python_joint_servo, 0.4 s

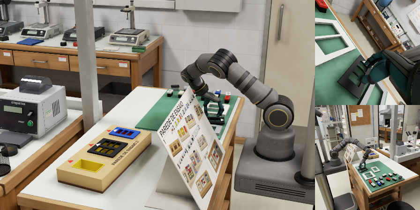R joints -2 49 -49 88 5 79 123, 348 -279 48, 0 1 -100, -97 -22 0, 36, tips 13 15 105, 18 64 105, 3 64 105. Torso joints 586. Base. Camera 29 1428 793, 30 -88 -38, -95 -32 0
arm.servo_j([-0.035, 0.854, -0.847, 1.541, 0.091, 1.373, 2.143])
arm.gripper.move(0.036)
arm.move_thumb(0.013, 0.015, 0.105)
arm.move_index(0.018, 0.064, 0.105)
arm.move_middle(0.003, 0.064, 0.105)
torso.move(0.586)
base.move(0.000, 0.000, 0.000)

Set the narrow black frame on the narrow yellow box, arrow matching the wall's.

arm.servo_j([-0.030, 0.861, -0.844, 1.542, 0.096, 1.364, 2.145])
arm.move_index(0.018, 0.063, 0.105)
